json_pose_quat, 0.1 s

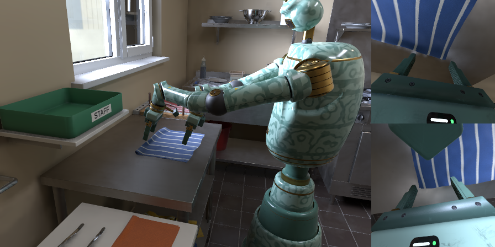R 491 122 960, 30 0 -95, 4 -100 2, 84. L 665 130 961, 30 -1 -95, -3 100 -2, 84. Base. Camera 243 1171 1413, 22 -91 -34, -97 -25 3
{"right": {"position": [0.491, 0.122, 0.960], "rotation": [0.005, 0.988, 0.019, 0.152], "gripper": 0.084}, "left": {"position": [0.665, 0.130, 0.961], "rotation": [0.154, -0.018, 0.988, -0.008], "gripper": 0.084}, "base": [0.000, 0.000, 0.000]}

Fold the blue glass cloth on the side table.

{"right": {"position": [0.495, 0.130, 0.958], "rotation": [-0.002, 0.989, 0.001, 0.146]}, "left": {"position": [0.672, 0.128, 0.959], "rotation": [0.149, -0.001, 0.989, -0.004]}}
